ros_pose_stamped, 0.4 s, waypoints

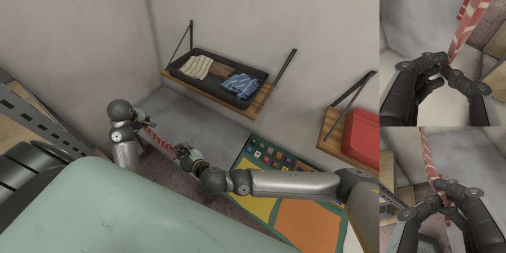R 347 171 272, 43 71 -55, 88 -46 9, 0, tips 0 -5 145, 23 -4 144, 0 10 150, -23 -4 144. L 405 401 283, 40 21 -89, -91 4 -40, 0, tips 0 6 143, 23 -3 144, 0 -11 147, -23 -3 144. Base. Head 23 54. Camera 121 28 826, 53 22 -81, 39 -92 0
right_pose: {position: {x: 0.3468, y: 0.1711, z: 0.2724}, orientation: {x: -0.743, y: -0.475, z: -0.423, w: 0.209}}
right_gripper: {position: 0.0000}
right_thumb: {thumb_x: 0.0000, thumb_y: -0.0045, thumb_z: 0.1448}
right_index: {index_x: 0.0230, index_y: -0.0044, index_z: 0.1437}
right_middle: {middle_x: 0.0000, middle_y: 0.0104, middle_z: 0.1502}
right_ring: {ring_x: -0.0230, ring_y: -0.0037, ring_z: 0.1438}
left_pose: {position: {x: 0.4046, y: 0.4012, z: 0.2828}, orientation: {x: -0.688, y: 0.687, z: -0.071, w: 0.221}}
left_gripper: {position: 0.0000}
left_thumb: {thumb_x: 0.0000, thumb_y: 0.0058, thumb_z: 0.1425}
left_index: {index_x: 0.0230, index_y: -0.0027, index_z: 0.1443}
left_middle: {middle_x: 0.0000, middle_y: -0.0112, middle_z: 0.1469}
left_ring: {ring_x: -0.0230, ring_y: -0.0030, ring_z: 0.1435}
base: {forward: 0.0000, left: 0.0000, turn_left: 0.000}
head: {pan: 0.397, tilt: 0.950}

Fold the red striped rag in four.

right_pose: {position: {x: 0.3256, y: 0.1892, z: 0.2375}, orientation: {x: -0.763, y: -0.473, z: -0.400, w: 0.184}}
right_thumb: {thumb_x: 0.0000, thumb_y: 0.0085, thumb_z: 0.1377}
right_index: {index_x: 0.0230, index_y: -0.0039, index_z: 0.1437}
right_middle: {middle_x: 0.0000, middle_y: -0.0067, middle_z: 0.1433}
right_ring: {ring_x: -0.0230, ring_y: -0.0039, ring_z: 0.1436}
left_pose: {position: {x: 0.3839, y: 0.4201, z: 0.2486}, orientation: {x: -0.700, y: 0.687, z: -0.047, w: 0.187}}
left_thumb: {thumb_x: 0.0000, thumb_y: -0.0014, thumb_z: 0.1389}
left_index: {index_x: 0.0230, index_y: -0.0035, index_z: 0.1444}
left_middle: {middle_x: 0.0000, middle_y: -0.0026, middle_z: 0.1435}
left_ring: {ring_x: -0.0230, ring_y: -0.0031, ring_z: 0.1435}
base: {forward: -0.0001, left: 0.0001, turn_left: 0.000}
head: {pan: 0.395, tilt: 0.948}
